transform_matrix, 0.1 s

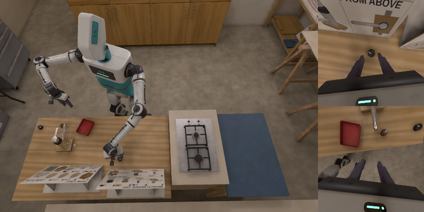R 400 -250 978, -1 0 -100, 12 -99 0, 50. L 605 297 871, 0 0 -100, 62 -79 0, 53. Base. Camera 758 717 2258, -43 -19 -88, -38 93 -2
right matrix: 0.993 0.120 -0.006 0.400 0.120 -0.993 -0.002 -0.250 -0.006 0.001 -1.000 0.978; gripper: 0.050
left matrix: 0.789 0.615 0.000 0.605 0.615 -0.789 0.004 0.297 0.003 -0.003 -1.000 0.871; gripper: 0.053
base: 0.000 0.000 0.000

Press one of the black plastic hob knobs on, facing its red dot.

left matrix: 0.789 0.615 0.000 0.604 0.615 -0.789 0.004 0.296 0.003 -0.004 -1.000 0.863
